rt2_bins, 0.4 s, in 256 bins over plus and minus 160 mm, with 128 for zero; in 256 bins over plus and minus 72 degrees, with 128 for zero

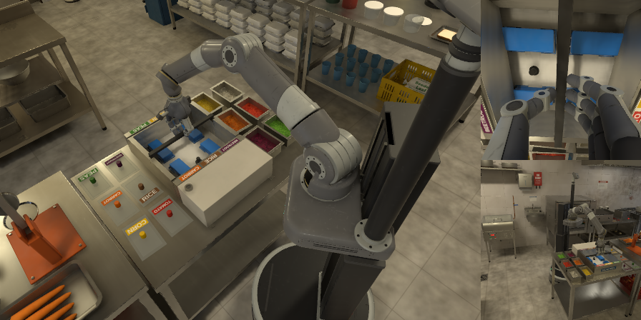R 656 -356 947, -1 0 -100, 82 -57 -1, 15, tips 0 -20 176, 30 19 178, 0 19 177, -30 19 178. Base. Camera 144 606 1929, 18 -64 -75, -98 -21 -5

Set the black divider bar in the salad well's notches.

0 128 126 125 128 128 128 254 128 128 128 128 128 128 128 128 128 128 128 128 128 128 128
